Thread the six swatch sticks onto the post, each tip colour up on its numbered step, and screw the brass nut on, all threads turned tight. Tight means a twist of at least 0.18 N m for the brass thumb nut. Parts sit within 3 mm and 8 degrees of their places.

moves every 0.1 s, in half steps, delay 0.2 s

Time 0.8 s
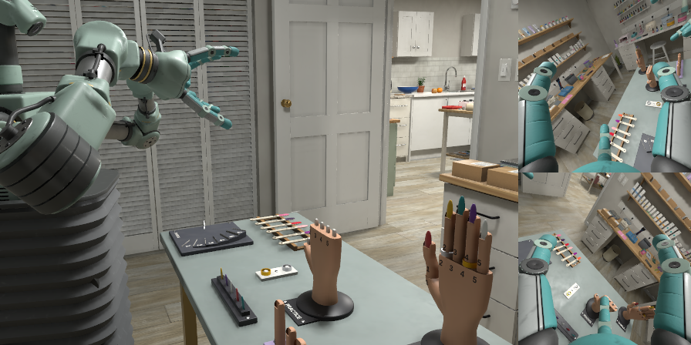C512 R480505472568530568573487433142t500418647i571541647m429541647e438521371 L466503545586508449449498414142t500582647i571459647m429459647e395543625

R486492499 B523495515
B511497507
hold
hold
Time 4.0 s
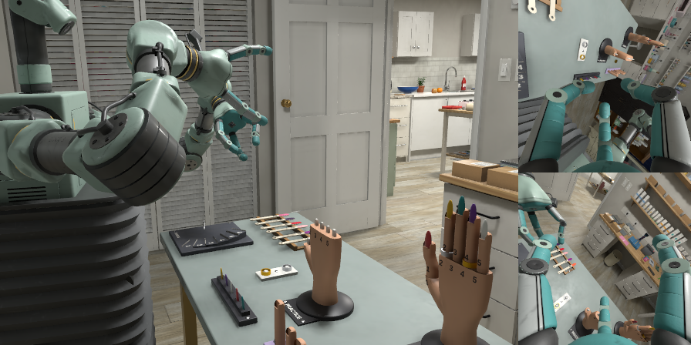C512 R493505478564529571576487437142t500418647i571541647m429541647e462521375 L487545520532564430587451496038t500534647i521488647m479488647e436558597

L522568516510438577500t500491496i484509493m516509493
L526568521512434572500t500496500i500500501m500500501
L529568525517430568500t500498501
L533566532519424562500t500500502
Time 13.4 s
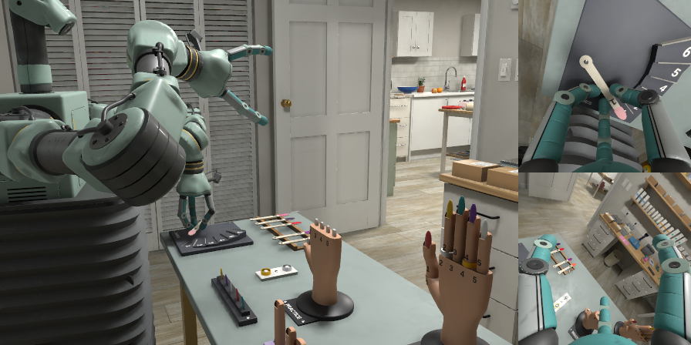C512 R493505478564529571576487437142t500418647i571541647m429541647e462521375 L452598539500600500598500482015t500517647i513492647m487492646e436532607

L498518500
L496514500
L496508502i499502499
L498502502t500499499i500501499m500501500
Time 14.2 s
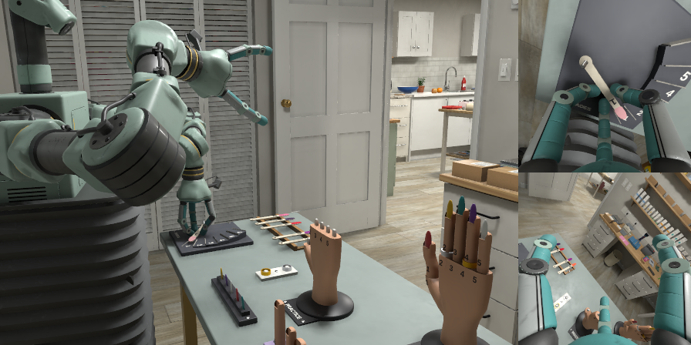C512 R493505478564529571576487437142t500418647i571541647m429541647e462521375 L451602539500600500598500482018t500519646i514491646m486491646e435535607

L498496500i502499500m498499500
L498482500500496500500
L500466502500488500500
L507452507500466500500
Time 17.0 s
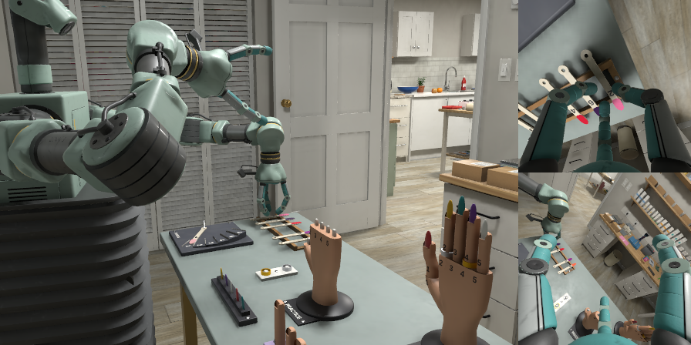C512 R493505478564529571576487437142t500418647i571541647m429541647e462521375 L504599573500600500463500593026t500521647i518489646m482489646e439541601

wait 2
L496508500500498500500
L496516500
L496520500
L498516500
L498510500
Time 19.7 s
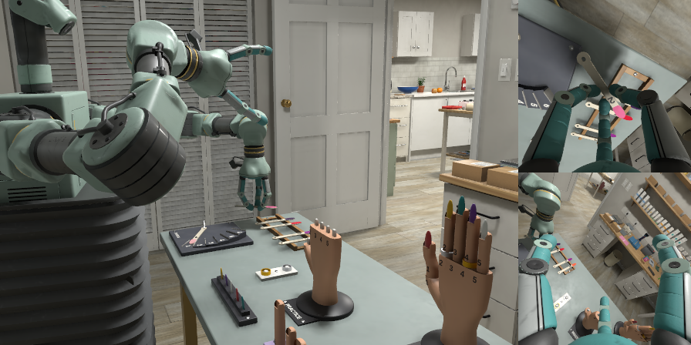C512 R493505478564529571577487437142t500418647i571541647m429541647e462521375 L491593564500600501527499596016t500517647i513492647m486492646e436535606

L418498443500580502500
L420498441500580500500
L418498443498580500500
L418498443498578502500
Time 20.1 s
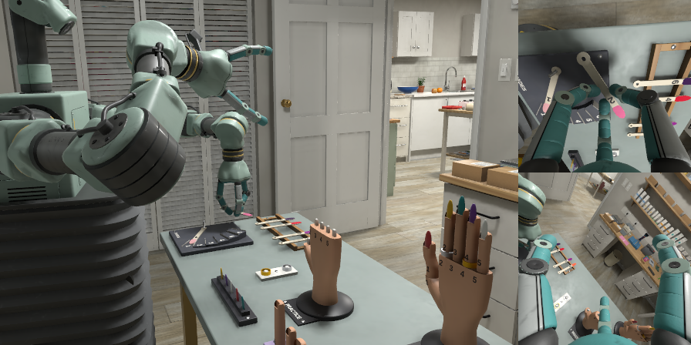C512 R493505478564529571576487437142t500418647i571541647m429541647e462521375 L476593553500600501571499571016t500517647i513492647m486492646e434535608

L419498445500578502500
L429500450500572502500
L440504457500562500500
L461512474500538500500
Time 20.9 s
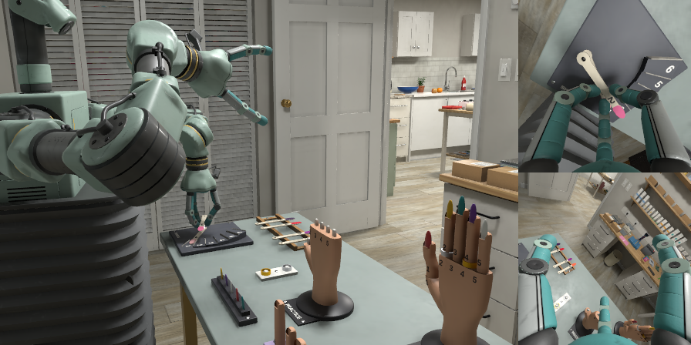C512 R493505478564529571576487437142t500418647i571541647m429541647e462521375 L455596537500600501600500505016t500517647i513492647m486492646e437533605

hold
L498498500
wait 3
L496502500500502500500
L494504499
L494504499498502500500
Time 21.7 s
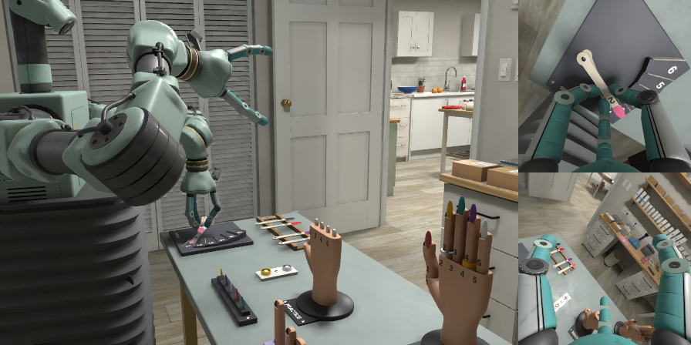C512 R493505478564529571577487437142t500418647i571541647m429541647e462521375 L455597538500600501600500505016t500517647i513492647m486492646e437534605

hold
L498500502
L500502502
L500504502
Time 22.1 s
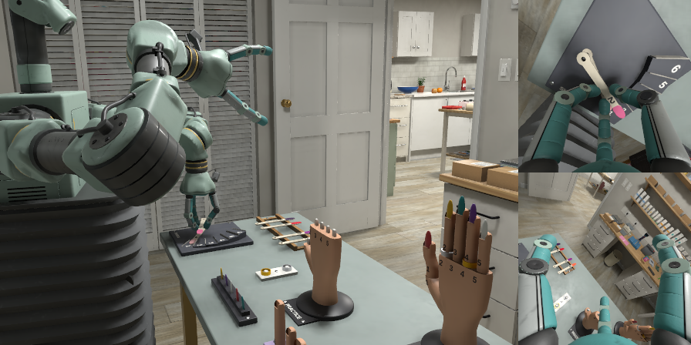C512 R493505478564529571577487437142t500418647i571541647m429541647e462521375 L454597537500600500600500504016t500517647i513492647m486492646e437535605

L498506500
hold
L498500500
hold
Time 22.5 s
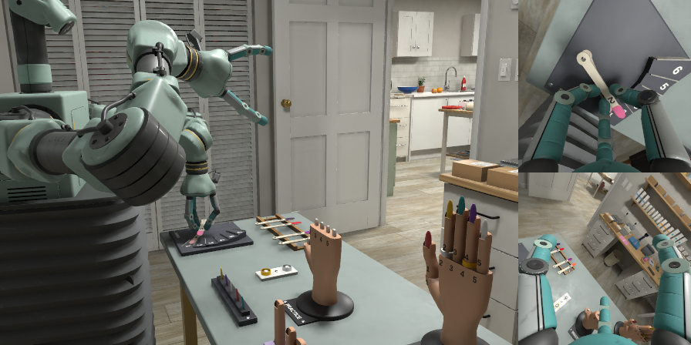C512 R493505478564529571576487437142t500418647i571541647m429541647e462521375 L455599537500600500600500504016t500517647i513492647m486492646e437536605

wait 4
L498502500
L498506500
L498510500
L498512502
L498510502
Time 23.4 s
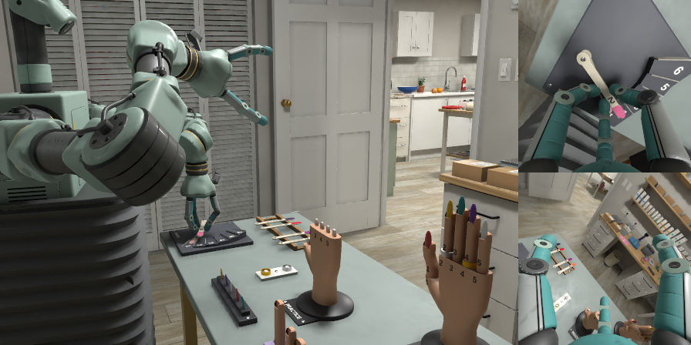C512 R493505478564529571576487437142t500418647i571541647m429541647e462521375 L455599537500600500600500504016t500517647i513492647m486492646e437536605

L498508502i499501499m501501499
Lt500499500i500501500m501500500
Lt500501500i501500500m499500500
Lt500502500i502499500m498499500
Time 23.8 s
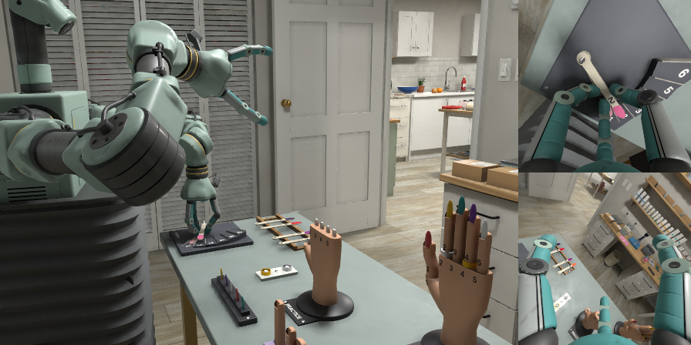C512 R493505478564529571576487437142t500418647i571541647m429541647e462521375 L455602537500600500600500504016t500517647i513492646m486492646e436538605

Lt500504500i503498500m496499500
Li504498500m496498500
Lm498499500
Lt500501499
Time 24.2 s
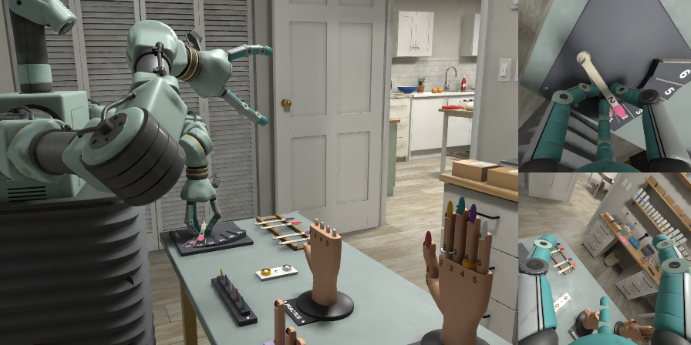C512 R493505478564529571576487437142t500418647i571541647m429541647e462521375 L455602537500600500600500504020t500519647i514490646m485491646e436538605

L498496500i502500500
L498484500502498500500
L500468500502492500500m499500500
L510456497500474500500
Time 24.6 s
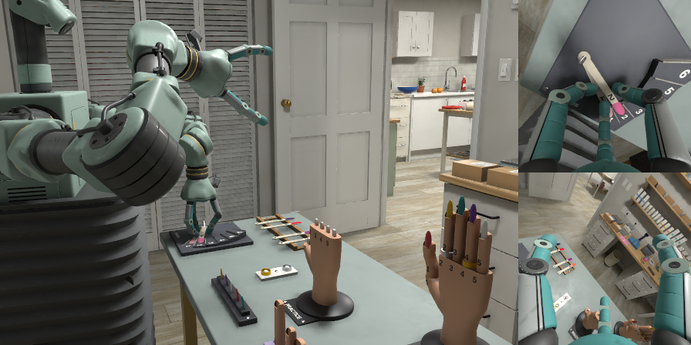C512 R493505478564529571576487437142t500418647i571541647m429541647e462521375 L455602537500600500600500504026t500521647i518489647m482490646e436538605

L525452495500454500500t500499500
L554464488500436500500
L578482482500428500500
L595496480500426500500
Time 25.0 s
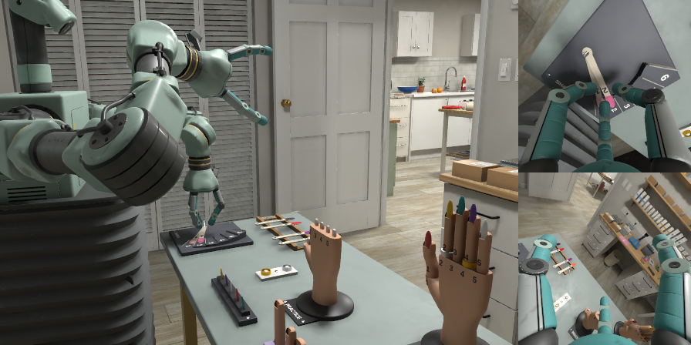C512 R493505478564529571576487437142t500418647i571541647m429541647e462521375 L458594537500600500597500524026t500521646i518489647m482490646e438535604

L601498479500424500500
L603496479500424498500
L601498479500424498500
L601498479500424498500
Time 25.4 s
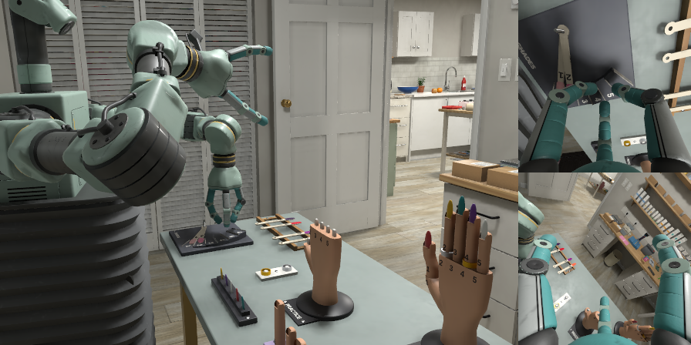C512 R493505478564529571576487437142t500418647i571541647m429541647e462521375 L476593533499600500575501566026t500521646i518489647m482490646e444536597

L599498478500424498500
L601496481500424498500
L601498481500424498500
L601498481500424498500
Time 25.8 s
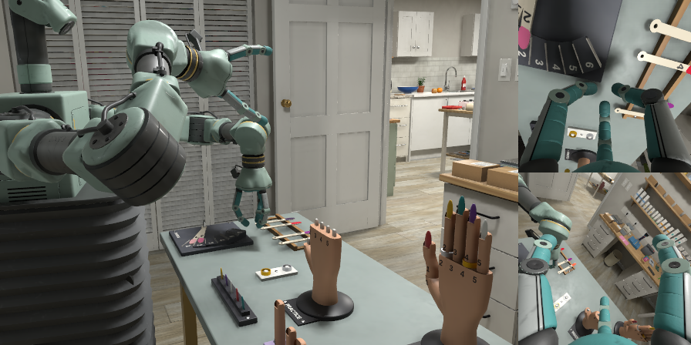C512 R493505478564529571576487437142t500418647i571541647m429541647e462521375 L495593529499600500535500594026t500521646i518489647m482490646e451538585

L599498478500426498500
L592498482500430496500
L580500484500438496500
L553510490500458498500
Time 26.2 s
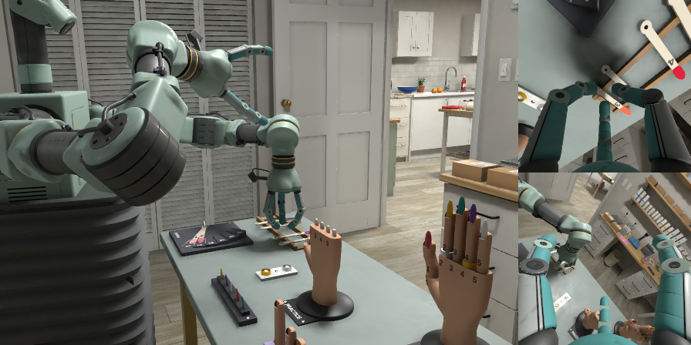C512 R493505478564529571576487437142t500418647i571541647m429541647e462520375 L514593525499600500487500599026t500521646i518489647m482490646e457538570

L529520495500478498500
L510526499500492498500
L502526502
L498518502
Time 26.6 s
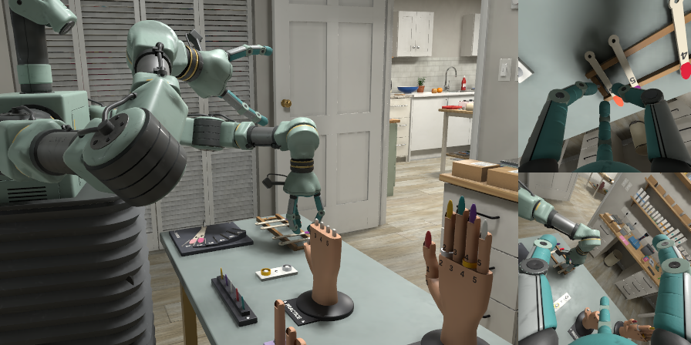C512 R493505478564529571576487437142t500418647i571541647m429541647e462520375 L524596523499600500463500593026t500521646i518489647m482490646e461537555

hold
hold
hold
hold
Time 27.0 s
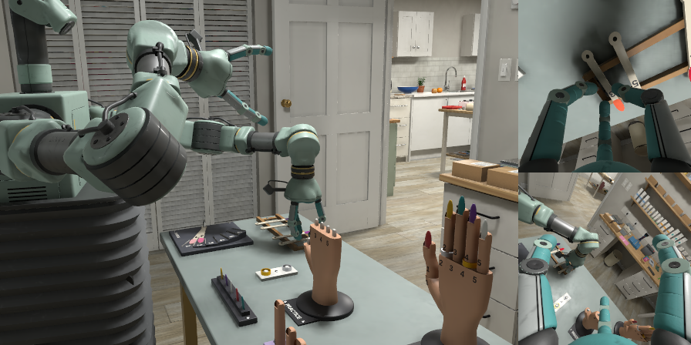C512 R493505478564529571577487437142t500418647i571541647m429541647e462520375 L524600523500600500462500593026t500521646i518489647m482490646e461539554

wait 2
L496506504
L496514504
L496518504
L496516502
L496510502
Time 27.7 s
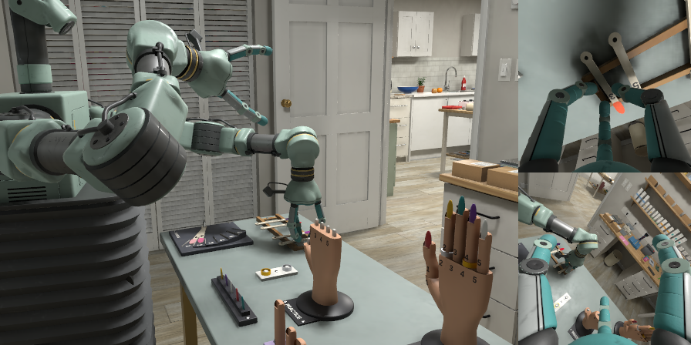C512 R493505478564529571576487437142t500418647i571541647m429541647e462520375 L524602523500600500462500593026t500521646i518489647m482490646e460540554

L496506502t500496500i496502500m503502500
Lm504502500
Lt500495500i496503500m504502500
Lt500495500i496503500m504502500
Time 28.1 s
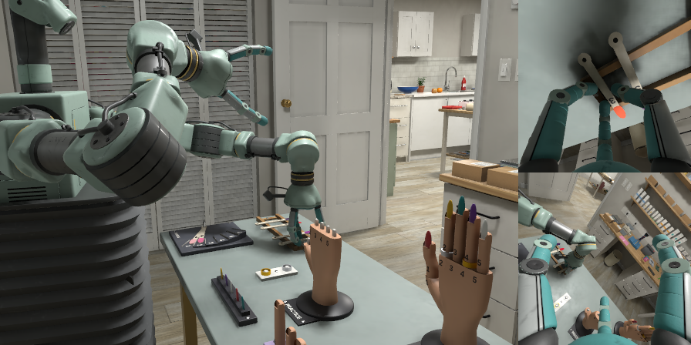C512 R493505478564529571576487437142t500418647i571541647m429541647e462520375 L524604523500600500462500593022t500518646i517490647m483490646e460542554

Lt500501500i495503500m502501500
Lt500499499i499501499
L498496502t500497499i498502499m502502499
L498484502i500501499m501502499
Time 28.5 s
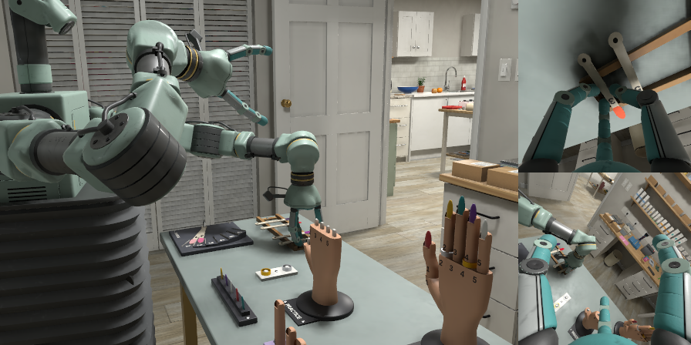C512 R493505478564529571576487437142t500418647i571541647m429541647e462520375 L524604523500600500462500593017t500517647i513492647m486491647e460542554

L496470502500502500500
L494454501500514500500i499502499
L490446503500528500500
L465452508500546500500
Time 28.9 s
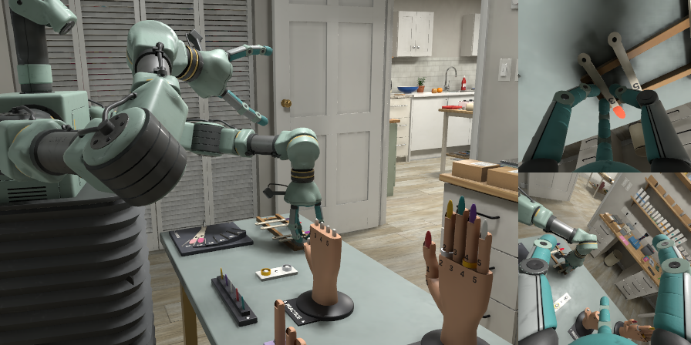C512 R493505478564529571576487437142t500418647i571541647m429541647e462520375 L524601523500600500463500593016t500517647i513491647m486491647e460541554

L438464515500560500500
L409482522500570500500
L393490527498574500500
L384498528500574502500
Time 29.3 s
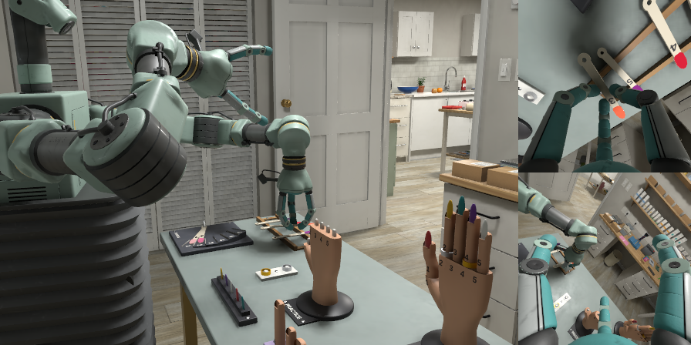C512 R493505478564529571577487437142t500418647i571541647m429541647e462520375 L517593525500600501493499600016t500517647i513492647m486491647e459536563

L382498528500574502500
L383498526500576502500
L383498526500576502500
L385498526500576502500
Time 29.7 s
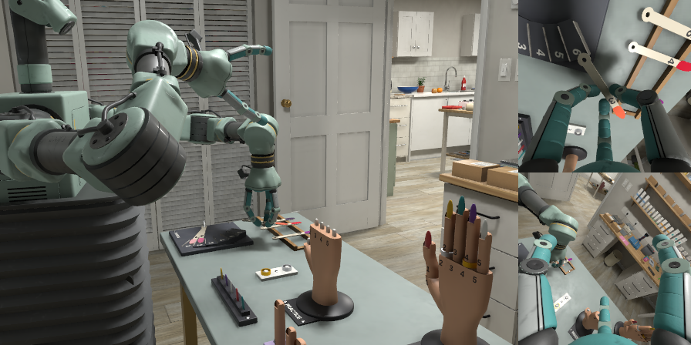C512 R493505478564529571577487437142t500418647i571541647m429541647e462521375 L496593530501600501540499592016t500517647i513492647m486491647e453536582

L384498528500576502500
L387498526500574502500
L391500524500572502500
L407502520500560502500
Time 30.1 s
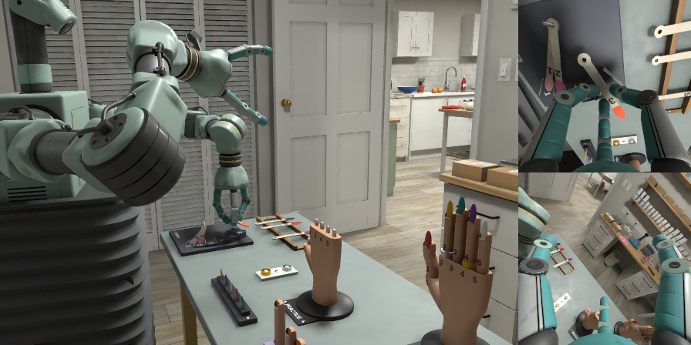C512 R493505478564529571577487437142t500418647i571541647m429541647e462521375 L475593534501600500578499562016t500517647i513492647m486491647e445535596

L430504517500548502500
L459512512500528500500
L479518506
hold
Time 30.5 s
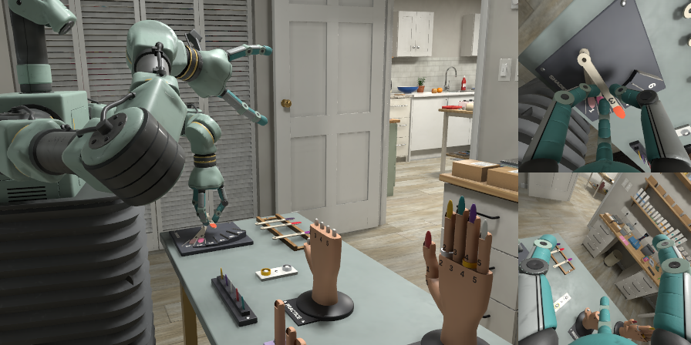C512 R493505478564529571577487437142t500418647i571541647m429541647e462521375 L459594538500600500596500529016t500517647i513492647m486491647e438533604

L498506500
L498500500
hold
hold
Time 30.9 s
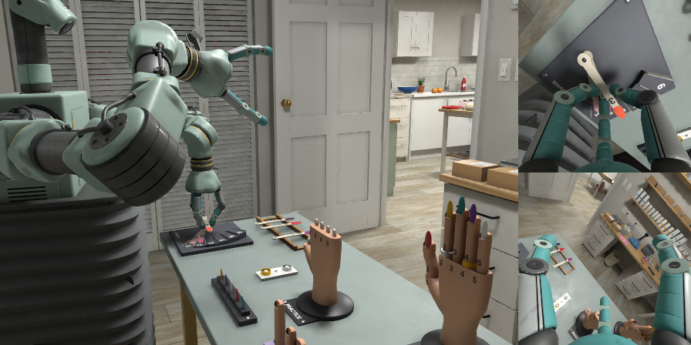C512 R493505478564529571576487437142t500418647i571541647m429541647e462521375 L458596538500600500596499527016t500517647i513492647m486491647e437534605

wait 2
L498500500
L496504500
L496504500
L496502500
L498502500
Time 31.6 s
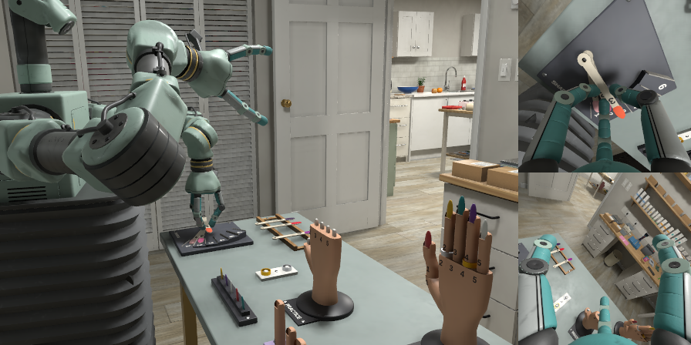C512 R493505478564529571577487437142t500418647i571541647m429541647e462521375 L458597538500600500596500527016t500517647i513492647m486491647e437535605

L498504500
L500504500
L498504502
L498502502
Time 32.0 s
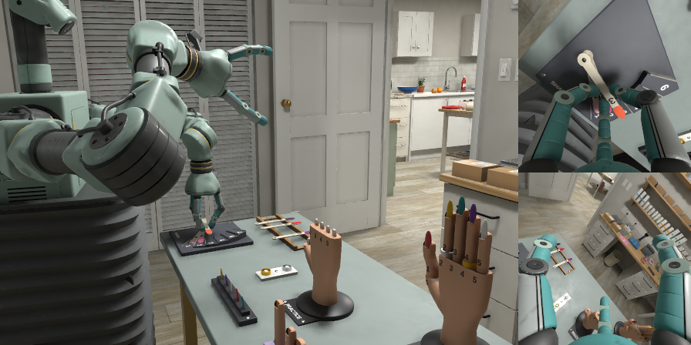C512 R493505478564529571576487437142t500418647i571541647m429541647e462521375 L458598538500600500596500527016t500517647i513492647m486491647e437536605

hold
hold
L498498500
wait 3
L498504500
L498510500500500502500
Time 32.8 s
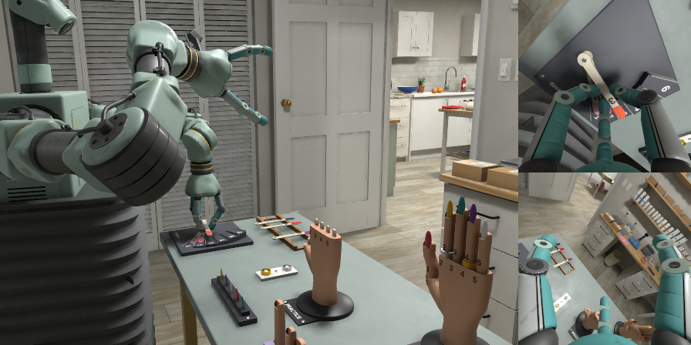C512 R493505478564529571576487437142t500418647i571541647m429541647e462521375 L458599538500600500596500527016t500517647i513492647m486491647e437536605

L498512500
L498508500i500502500
Lt500499500i500501500m500501500
Lt500501500i501500500m499500500
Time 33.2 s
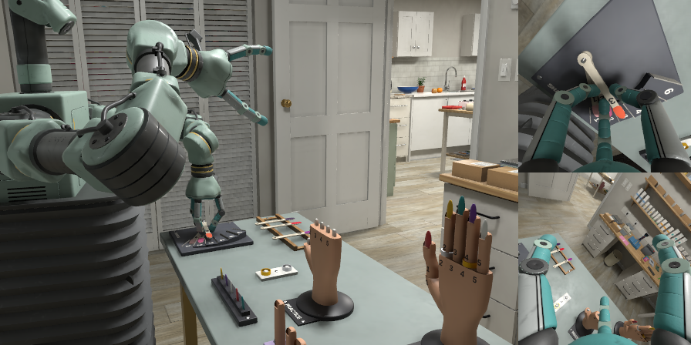C512 R493505478564529571576487437142t500418647i571541647m429541647e462521375 L458601538499600500596501527016t500517647i513492647m486491647e437537605

Lt500502500i502499500m498499500
Lt500503500i503498500m497498500
Lt500504500i504498500m496498500
L498498502
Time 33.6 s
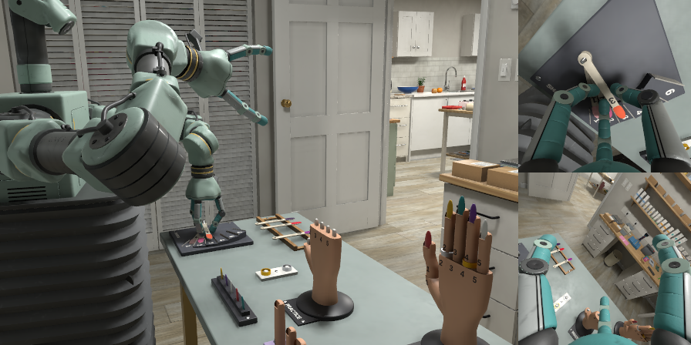C512 R493505478564529571576487437142t500418647i571541647m429541647e462521375 L458601538499600500596501527019t500519648i514491647m485491647e437538604

Lt500501499
L498496502
L498484500500498500500
L500470500500492498500m500501500
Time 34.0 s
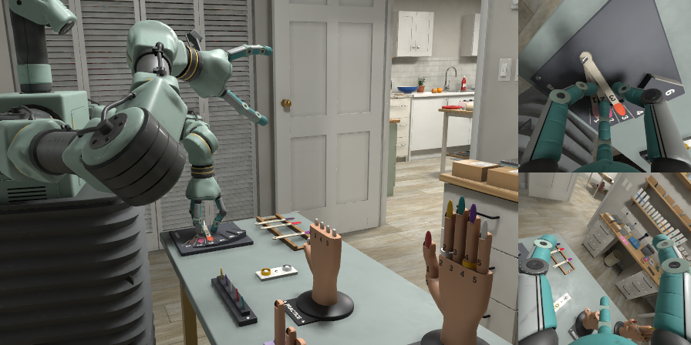C512 R493505478564529571576487437142t500418647i571541647m429541647e462521375 L458601538499600500596501527026t500522647i518489647m482489647e437538605

L512458503500472498500
L527458509500452500500
L553470516500434500500
L572484522500428500500
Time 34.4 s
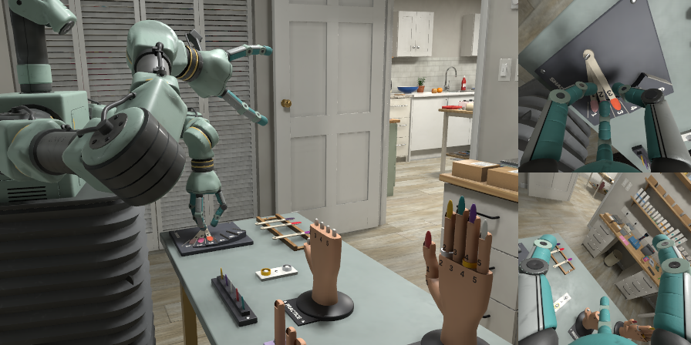C512 R493505478564529571576487437142t500418647i571541647m429541647e462521375 L459596538500600500593500537026t500521647i518489647m482490647e437536605

L586494525500424500500
L590498526500424500500
L590500526500424500500
L590498526500426498500
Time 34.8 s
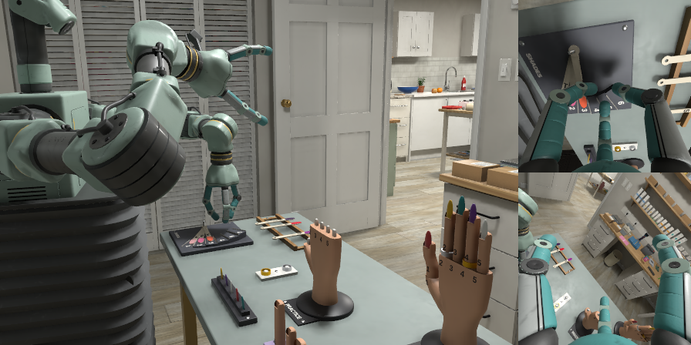C512 R493505478564529571576487437142t500418647i571541647m429541647e462521375 L473593542499600500566500575026t500521647i518489647m482490647e438535604

L590498528500426498500
L590498526500424498500
L590498526500424498500
L590498526502426498500
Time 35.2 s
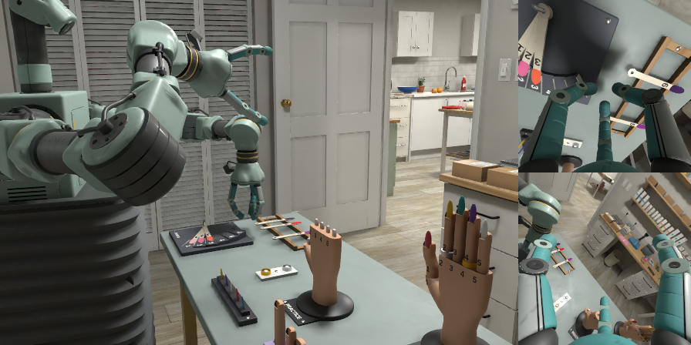C512 R493505478564529571576487437142t500418647i571541647m429541647e462521375 L490593547499600500524501597026t500521647i518489647m482490647e442537599

L584498525502430498500
L572500522500436498500
L551510515500456498500
L527520509500476498500
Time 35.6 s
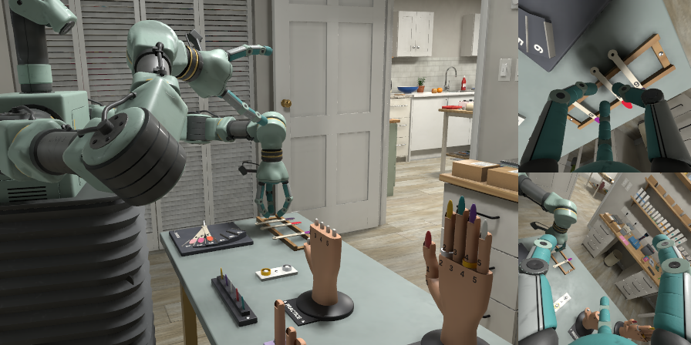C512 R493505478564529571576487437142t500418647i571541647m429541647e462521375 L507594551499600500477500597026t500521647i518489647m482490647e447538591

L510528505
L500528502
L496518502500500500500
hold
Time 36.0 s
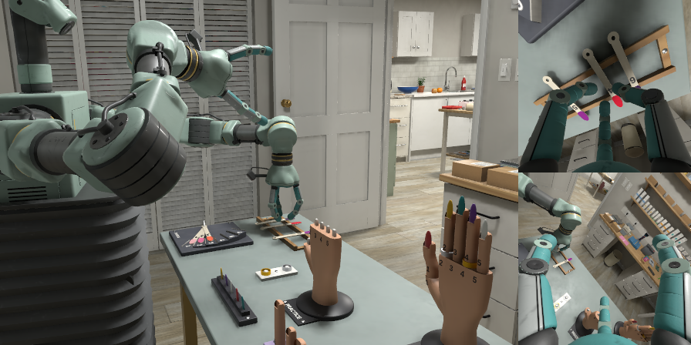C512 R493505478564529571576487437142t500418647i571541647m429541647e462520375 L512598553500600500462500592026t500521647i518489647m482490647e450539586

hold
L498498500
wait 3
L496508502
L496516500
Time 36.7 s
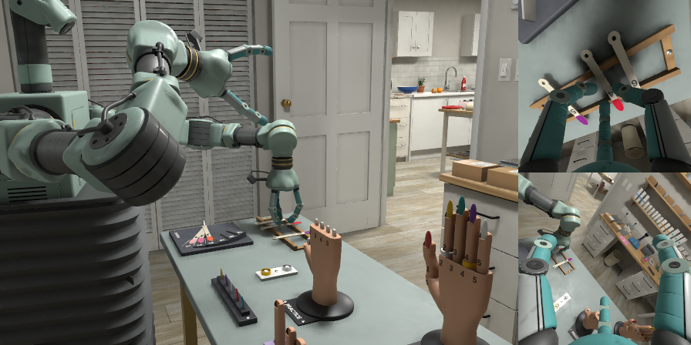C512 R493505478564529571576487437142t500418647i571541647m429541647e462521375 L512600553500600500462500593026t500521647i518489647m482490647e450541586

L496520500
L498516500
L498510502
L498504502t500496500i496503500m504502500
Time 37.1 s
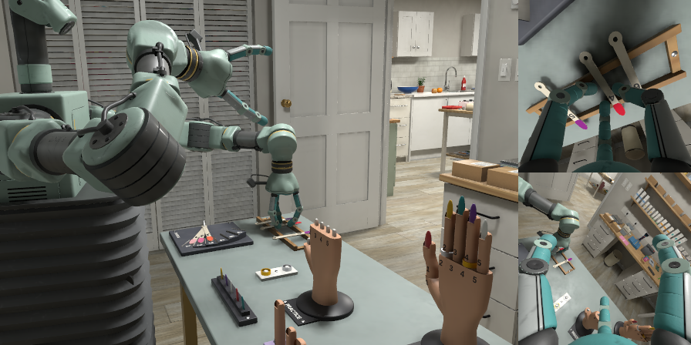C512 R493505478564529571576487437142t500418647i571541647m429541647e462521375 L512603553499600500462500593026t500521647i518489647m482490647e450543586

Lt500495500i495503500
Lt500495500i495503500m505502500
Lt500495500i495503500m505503500
Lt500500499i499501500m505503500
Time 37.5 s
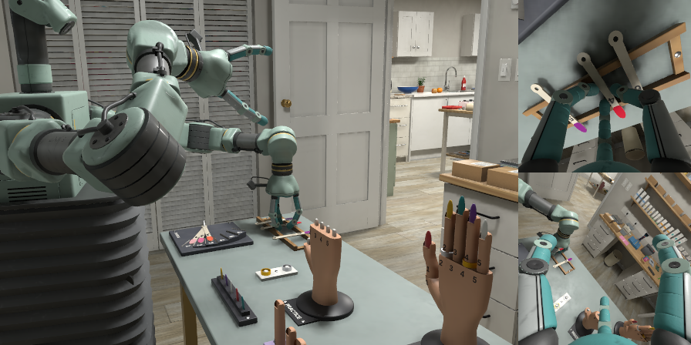C512 R493505478564529571576487437142t500418647i571541647m429541647e462521375 L512604553500600500462500593019t500518647i515491647m485491647e449544585

Lt500500499i500501499m505504499
Lm506504499
Lt500496499i496503498m502502499
Lm500501499
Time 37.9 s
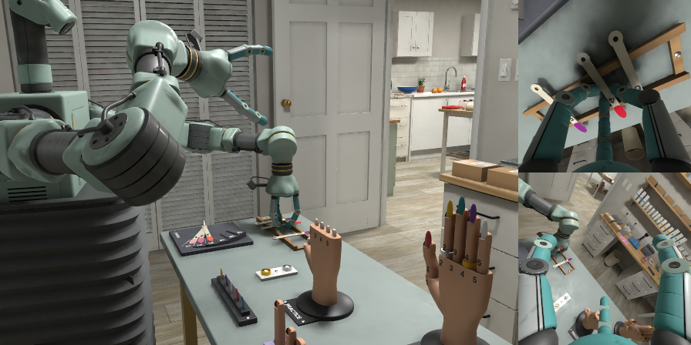C512 R493505478564529571576487437142t500418647i571541647m429541647e462521375 L512604553500600500462500593015t500518647i513492647m489493647e449544585

L498486500
L496472500500502498500i499502500
L496456500500514498500
L490448501500530500500
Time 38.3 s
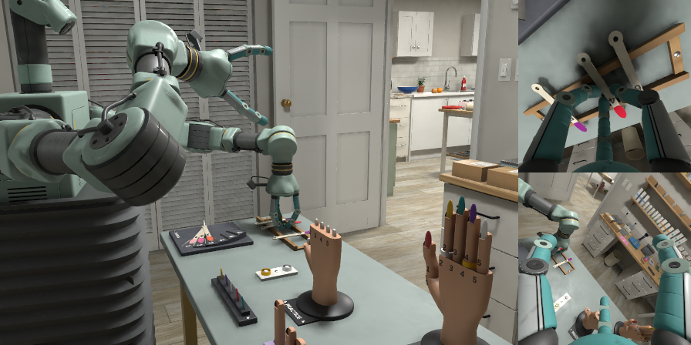C512 R493505478564529571576487437142t500418647i571541647m429541647e462521375 L512603553500600500462500593013t500518647i511492646m489493647e449544585

L468452495500548500500
L443464488500562500500
L418480479500572500500
L404490476500574500500
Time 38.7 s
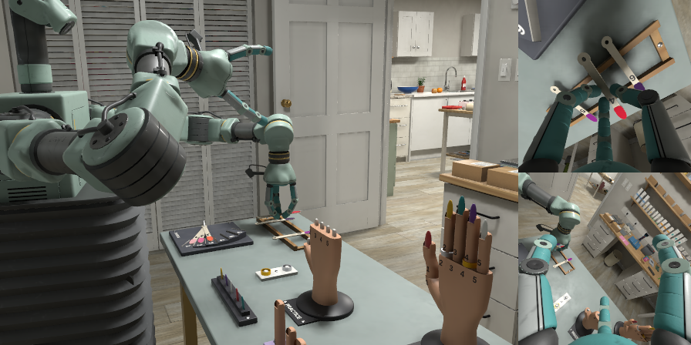C512 R493505478564529571577487437142t500418647i571541647m429541647e462521375 L509595552500600500483500598014t500517647i511492647m489493647e449538588

L396496473500574502500
L394498473500574502500
L394498473500576502500
L394498475500574502500
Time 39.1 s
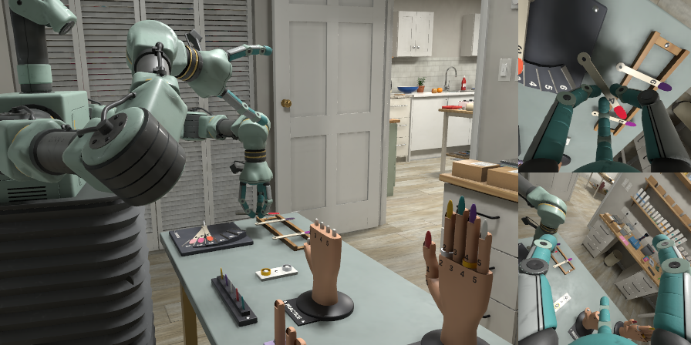C512 R493505478564529571577487437142t500418647i571541647m429541647e462521375 L492593547501600501530499596014t500517647i511492647m489493647e443536597

L396498475500574502500
L400498475500572502500
L414502479498562502500
L433504483498548502500
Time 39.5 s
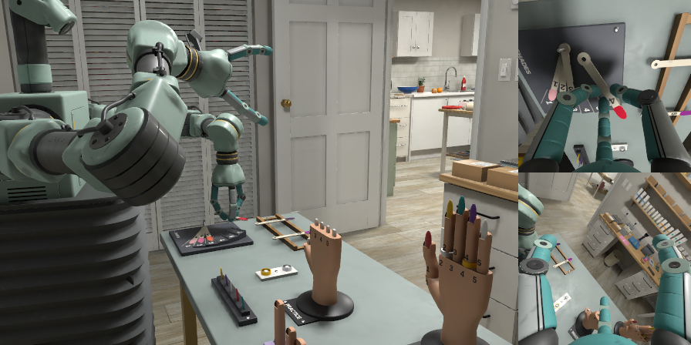C512 R493505478564529571577487437142t500418647i571541647m429541647e462521375 L473593542500600501571499571014t500517647i511492647m489493647e439534603

L459514490500528500500
L478518496500512500500
L492514499
L496506500
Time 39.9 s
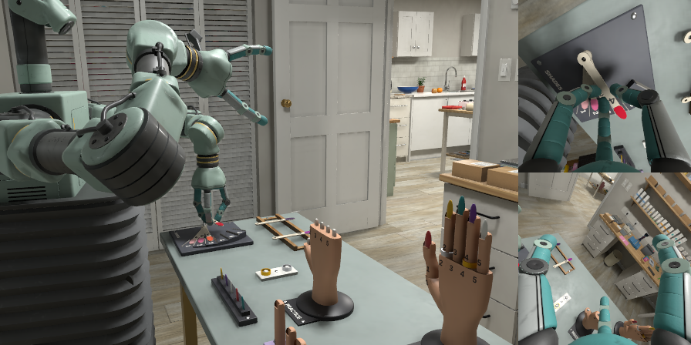C512 R493505478564529571577487437142t500418647i571541647m429541647e462521375 L462595539501600500587499548014t500517647i511492647m489493647e437534605

L498500500500500500500
L498498500
hold
hold
hold
